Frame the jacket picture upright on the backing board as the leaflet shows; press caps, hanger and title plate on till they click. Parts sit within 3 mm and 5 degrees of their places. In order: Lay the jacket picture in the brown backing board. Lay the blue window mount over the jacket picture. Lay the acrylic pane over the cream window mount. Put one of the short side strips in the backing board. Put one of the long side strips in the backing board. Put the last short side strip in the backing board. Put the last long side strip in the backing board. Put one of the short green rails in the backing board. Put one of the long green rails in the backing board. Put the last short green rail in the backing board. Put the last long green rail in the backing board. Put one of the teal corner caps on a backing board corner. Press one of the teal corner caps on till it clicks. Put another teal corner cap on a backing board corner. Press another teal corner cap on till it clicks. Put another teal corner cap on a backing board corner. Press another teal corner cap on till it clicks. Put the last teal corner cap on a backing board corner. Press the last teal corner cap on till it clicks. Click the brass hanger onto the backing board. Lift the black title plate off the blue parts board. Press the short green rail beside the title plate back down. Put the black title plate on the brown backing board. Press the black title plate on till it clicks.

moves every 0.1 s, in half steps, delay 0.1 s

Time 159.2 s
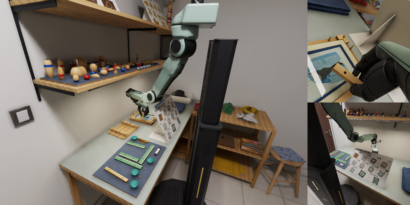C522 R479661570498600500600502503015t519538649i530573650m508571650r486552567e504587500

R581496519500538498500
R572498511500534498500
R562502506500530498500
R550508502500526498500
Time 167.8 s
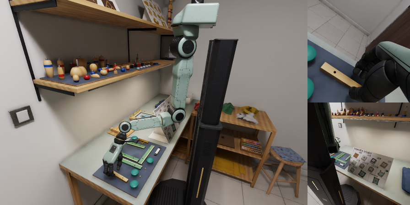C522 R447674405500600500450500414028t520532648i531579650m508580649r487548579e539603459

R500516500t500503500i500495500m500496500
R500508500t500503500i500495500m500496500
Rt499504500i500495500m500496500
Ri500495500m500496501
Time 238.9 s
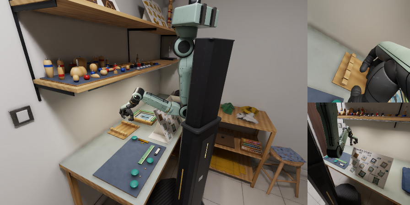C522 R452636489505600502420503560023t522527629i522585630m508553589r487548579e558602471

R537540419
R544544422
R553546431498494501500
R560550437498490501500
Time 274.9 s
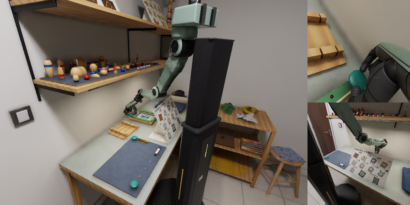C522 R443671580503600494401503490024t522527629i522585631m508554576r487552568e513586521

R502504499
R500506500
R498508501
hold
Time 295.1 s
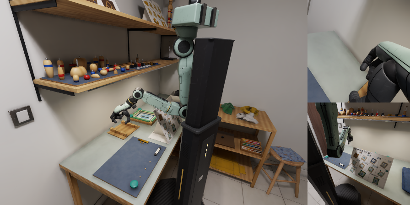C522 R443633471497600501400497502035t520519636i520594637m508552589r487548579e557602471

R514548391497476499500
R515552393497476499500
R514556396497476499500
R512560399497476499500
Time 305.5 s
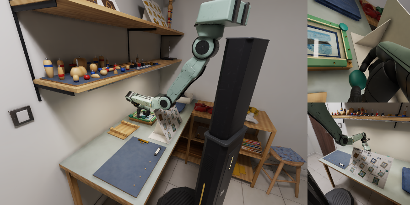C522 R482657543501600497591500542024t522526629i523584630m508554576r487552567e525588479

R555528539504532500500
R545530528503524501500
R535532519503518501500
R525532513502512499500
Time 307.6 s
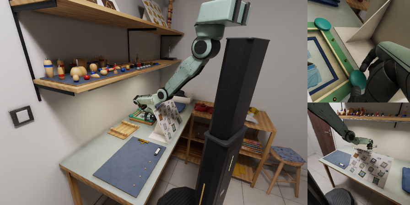C522 R497672555501600500600499509024t522526629i523584630m508554576r487552567e522581492

R498500501
hold
hold
R500502500t501508498i501490497
R500504500t500503499i500496499
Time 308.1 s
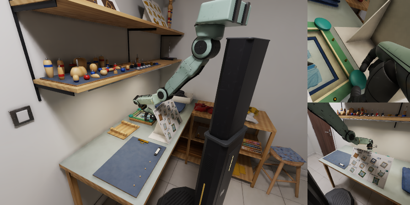C522 R497672555501600500600499509024t522526629i523584630m508554576r487552567e522581493

R500502500t500499500i500501500
R498496501
R500490500t500498500i500501500
R502486499i500501500
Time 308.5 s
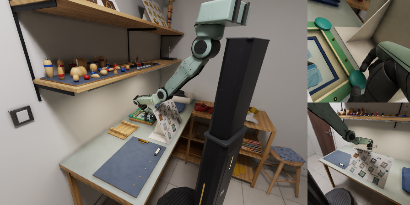C522 R497673555501600500600499509025t522526629i523585630m508554576r487552567e522581493

R504480500499500498500t500497500i500504500m500499502r500499502
R506478499t497495505i498507504m500499506r500498506
R516480502501500493500t497494508i498506507m500498509r500497508
R526482504501500487500t497497505i498505506m500499509r500498508
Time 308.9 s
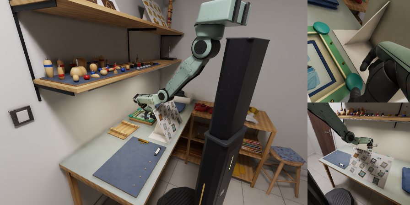C522 R498668555502600500600498509030t522522631i522589632m508553579r487550570e524583491

R532488503500500485500t498499502m500500507r500499506
R532494503502500484500t499499501i499501501
R525502502501500488500r500500502
R512506501t502499501
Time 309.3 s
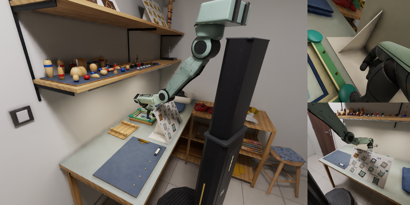C522 R505666556512599501599488509036t518518637i520594638m508552589r487548579e525583491

R504512500501500497500
R500514500t501500500
R499512498
R501514497
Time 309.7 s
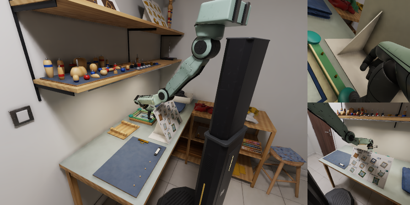C522 R507667556515599501598485509036t519519637i520595638m508552589r487548579e524582492

R502516499
R502518499t501497501
Rt502496502
hold
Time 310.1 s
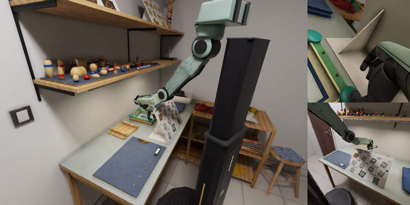C522 R506668556514599502599486509034t518521635i520595638m508552589r487548579e523581493

R505498498t503494503
R505482498498500496500t503494503
R502482499t502495502
Rt500500501
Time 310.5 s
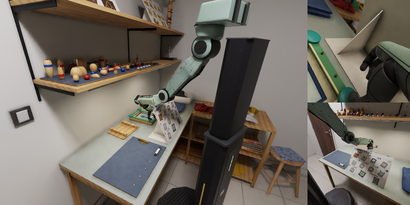C522 R507667556514599501599486509038t521516637i520595638m508552589r487548579e525583491

Rt499502499
hold
R500498500t500503496i501498497
R500488500t501506491i502495492
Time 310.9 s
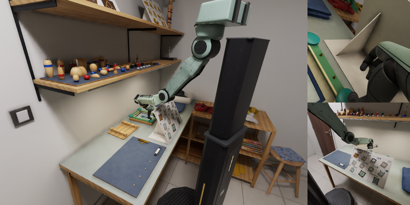C522 R507666556515599501598485509038t521517637i520595638m508552589r487548579e525583491

R495476498t500505499i501496499
R480474489500496500500t500501499i500500499
R462476478498492501500t500501500i500499499
R444486468498488501500t501506498i501494496m500500498r500501498
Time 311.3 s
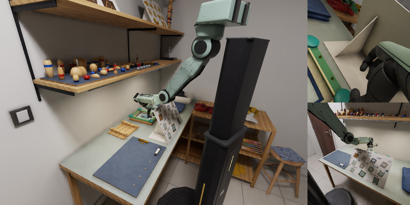C522 R505661555515599501598485510030t521522633i521590634m508552589r487548579e525584489

R430496457498486501500t500500498i500500498m500500501r500500501
R424504442499480503500t500500499i500500499m500500501r500500501
R422508428497474503500t500497497i500503499
R436512410498466505500
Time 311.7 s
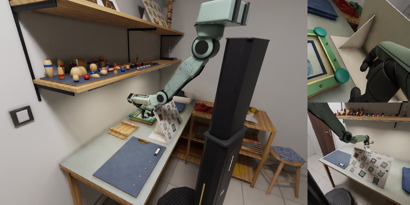C522 R490660545514599502597486522028t521524631i522589631m508552589r487548580e520584483

R453512399497460508500
R475518395497458508500
R489518396497456508500
R500520397497454508500
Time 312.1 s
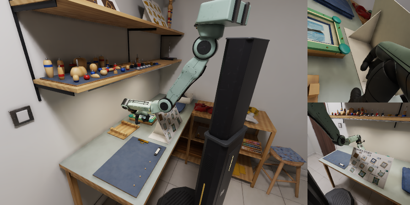C522 R479663524509600504587490549030t521522628i522590630m508552589r487548580e526592467

R507518398495454509500
R510516406494458507500
R510514414495462504500
R511516427495468504500
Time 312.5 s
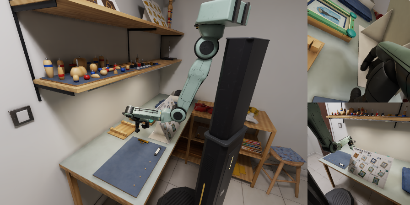C522 R480666502503600503565496576030t521522628i522590630m508552589r487548580e544600454

R510518439495472504500
R505522452495478502500
R504526465496486502500
R503528481498492501500
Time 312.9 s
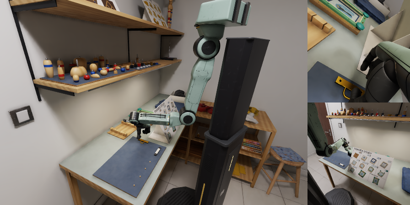C522 R481670487500600501547499588030t521522628i522590630m508552589r487548580e556602449

R501524493498496501500
R499512498
R502504499
hold
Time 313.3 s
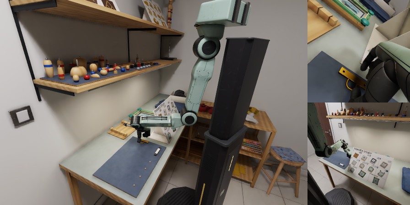C522 R482675485500600500544500590030t521522628i522590630m508552589r487548580e557602449

hold
R500514500500498500500
R500530500499498498500
R500530500
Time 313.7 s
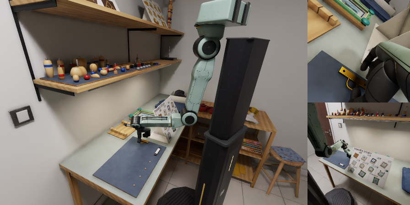C522 R482676485500600500543500590030t521522628i522590630m508552589r487548580e557602449

R500524500
R500518500
R500510500
R500504500
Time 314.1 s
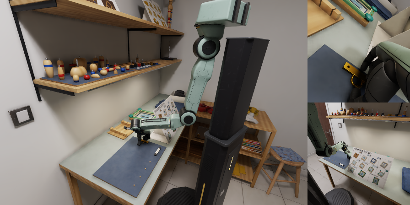C522 R482682485500600500543500590030t521522628i522590630m508552589r487548580e555602449

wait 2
Rt501502500i500498500
R502502499t501505500i501495500
R502504499i500495500
Rt500504500i500495500
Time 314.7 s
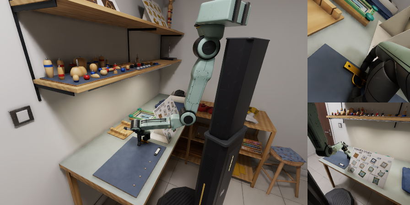C522 R482683485500600500543500590026t522524628i522588630m508552589r487548580e555602449

R500500500t500503500i500501500
Rt500503500
Rt500503500
Rt500498500i500500501
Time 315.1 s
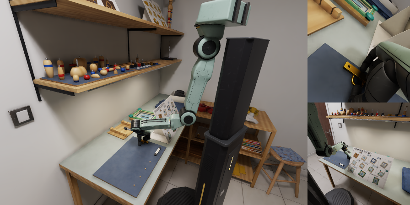C522 R482683484500600500543500590021t522529628i523586630m508552589r487548580e555602449

Rt500501499i500496499m500500499r500500499
Rt501507498i501491498m500500496r500500496
Rt501513496i502486495
Rt501513496m500500496r500500496
Rt501514495i502487495m500500496r500500497
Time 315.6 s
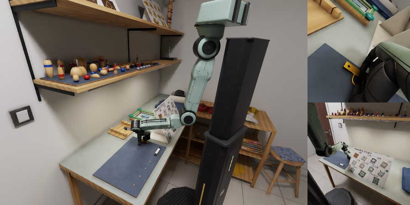C522 R482683485500600500543500590019t522530628i523583630m508553586r487548577e555602449

Rt501515495m500500496r500500497
R500502500i502486495m500500496r500500497
Rm500500496r500501497
Rm500500496r500501497
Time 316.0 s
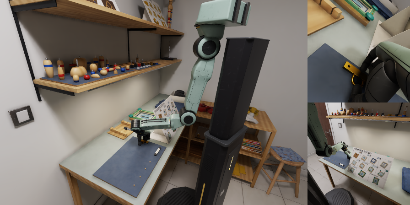C522 R482683484500600500543500590019t522530629i523584630m508553581r487549573e555602449

hold
Rm500501498r500501497
R500498500
R500488500
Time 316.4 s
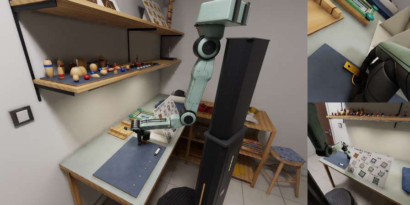C522 R482683484500600500543500590019t522530629i523584630m508553577r487550569e555602449

R497474499500498500500m500501499r499502499
R491460495500490500500
R485454491500482500500
R473468484502466499500
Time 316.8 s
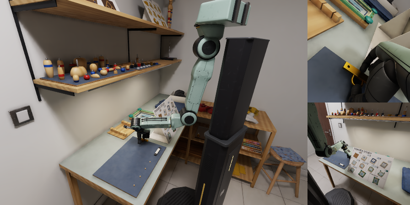C522 R481678484500600499540500592020t522530629i523583630m508554576r486552567e557603449

R463486477502454499500
R462496473500452500500
R463496475501456502500
R466494478499458503500
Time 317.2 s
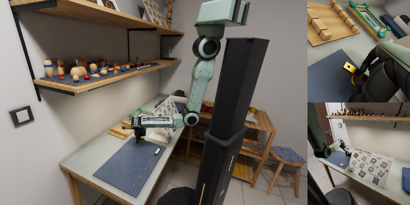C522 R474673479501600500510500599020t522530629i523583630m508554576r486552567e560603448

R470496481498462501500
R475510483500468500500
R481522487501476502500
R490528491499486503500
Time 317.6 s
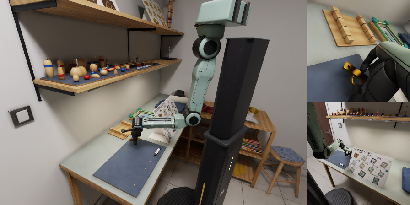C522 R467674475501600500481500598020t522530629i523583630m508554576r486552567e562603448

R497530497499494503500
R498528501
R500522500
R500516500500500500500
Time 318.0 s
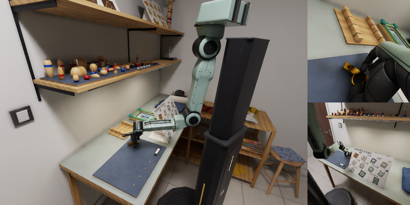C522 R466680474500600500474500597020t522530629i523583630m508554576r486552567e561603448

R500512500
hold
hold
Rt502511495i502490497
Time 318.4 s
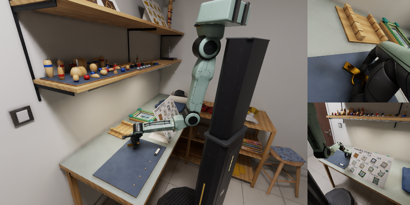C522 R466683474500600500474500597020t522530629i523583630m508554576r486552567e561603448

Rt500504498i500496499
R500502500t500499500i500501500
hold
Ri500501500
